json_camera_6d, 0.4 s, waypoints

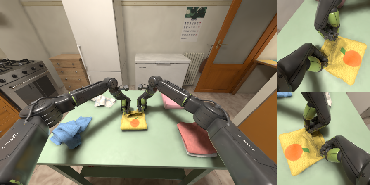R 25 125 628, 2 99 11, -62 -7 78, 0, tips 16 50 123, 24 60 125, 4 60 125, -13 54 121, -28 56 109. L -85 132 621, 2 99 11, -55 10 -83, 0, tips 14 -39 125, 21 -51 126, 2 -50 125, -12 -47 122, -28 -49 109. Base. Camera 1312, 0 -81 -58
{"right": {"position": [0.025, 0.125, 0.628], "rotation": [-0.781, 0.091, -0.618, -0.624, -0.074, 0.778], "gripper": 0.000, "thumb": [0.016, 0.050, 0.123], "index": [0.024, 0.060, 0.125], "middle": [0.004, 0.060, 0.125], "ring": [-0.013, 0.054, 0.121], "little": [-0.028, 0.056, 0.109]}, "left": {"position": [-0.085, 0.132, 0.621], "rotation": [0.833, 0.040, -0.553, -0.554, 0.100, -0.827], "gripper": 0.000, "thumb": [0.014, -0.039, 0.125], "index": [0.021, -0.051, 0.126], "middle": [0.002, -0.050, 0.125], "ring": [-0.012, -0.047, 0.122], "little": [-0.028, -0.049, 0.109]}, "base": [0.000, 0.000, 0.000]}

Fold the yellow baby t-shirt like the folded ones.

{"right": {"position": [0.025, 0.125, 0.633], "rotation": [-0.782, 0.091, -0.617, -0.623, -0.076, 0.778], "gripper": 0.000, "thumb": [0.016, 0.046, 0.121], "index": [0.021, 0.058, 0.123], "middle": [0.004, 0.063, 0.124], "ring": [-0.013, 0.064, 0.121], "little": [-0.028, 0.065, 0.109]}, "left": {"position": [-0.085, 0.132, 0.626], "rotation": [0.833, 0.040, -0.552, -0.554, 0.100, -0.827], "gripper": 0.000, "thumb": [0.016, -0.045, 0.121], "index": [0.021, -0.054, 0.125], "middle": [0.004, -0.059, 0.125], "ring": [-0.013, -0.061, 0.123], "little": [-0.029, -0.061, 0.110]}, "base": [0.000, 0.000, 0.000]}
